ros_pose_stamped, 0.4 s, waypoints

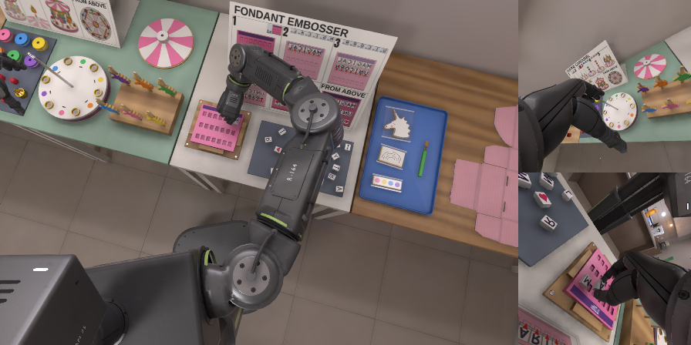R 497 -199 56, 11 24 -96, -91 42 0, 7, tips 13 26 104, 13 54 105, 6 38 53, -8 36 47, -18 35 43. L 510 204 350, 0 0 -100, -100 0 0, 81, tips 13 10 103, 18 -89 104, 3 -90 105, -11 -90 102, -24 -88 86. Base. Camera 140 -239 909, 20 -2 -98, -17 -99 -1
right_pose: {position: {x: 0.4972, y: -0.1991, z: 0.0558}, orientation: {x: -0.534, y: 0.835, z: 0.073, w: 0.113}}
right_gripper: {position: 0.0069}
right_thumb: {thumb_x: 0.0127, thumb_y: 0.0263, thumb_z: 0.1043}
right_index: {index_x: 0.0127, index_y: 0.0538, index_z: 0.1049}
right_middle: {middle_x: 0.0059, middle_y: 0.0378, middle_z: 0.0526}
right_ring: {ring_x: -0.0081, ring_y: 0.0357, ring_z: 0.0471}
right_little: {little_x: -0.0183, little_y: 0.0352, little_z: 0.0427}
left_pose: {position: {x: 0.5102, y: 0.2043, z: 0.3499}, orientation: {x: 0.707, y: -0.707, z: -0.001, w: 0.000}}
left_gripper: {position: 0.0806}
left_thumb: {thumb_x: 0.0126, thumb_y: 0.0103, thumb_z: 0.1033}
left_index: {index_x: 0.0178, index_y: -0.0890, index_z: 0.1043}
left_middle: {middle_x: 0.0033, middle_y: -0.0895, middle_z: 0.1052}
left_ring: {ring_x: -0.0106, ring_y: -0.0901, ring_z: 0.1021}
left_little: {little_x: -0.0237, little_y: -0.0879, little_z: 0.0857}
base: {forward: 0.0000, left: 0.0000, turn_left: 0.000}

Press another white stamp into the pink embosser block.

right_pose: {position: {x: 0.4973, y: -0.1995, z: 0.0529}, orientation: {x: -0.534, y: 0.836, z: 0.070, w: 0.111}}
right_gripper: {position: 0.0000}
right_thumb: {thumb_x: 0.0138, thumb_y: 0.0389, thumb_z: 0.1004}
right_index: {index_x: 0.0147, index_y: 0.0411, index_z: 0.1010}
right_middle: {middle_x: 0.0059, middle_y: 0.0378, middle_z: 0.0525}
right_ring: {ring_x: -0.0082, ring_y: 0.0349, ring_z: 0.0476}
right_little: {little_x: -0.0181, little_y: 0.0352, little_z: 0.0427}
left_pose: {position: {x: 0.5104, y: 0.2044, z: 0.3498}, orientation: {x: 0.707, y: -0.707, z: -0.001, w: 0.001}}
base: {forward: 0.0002, left: 0.0000, turn_left: 0.000}
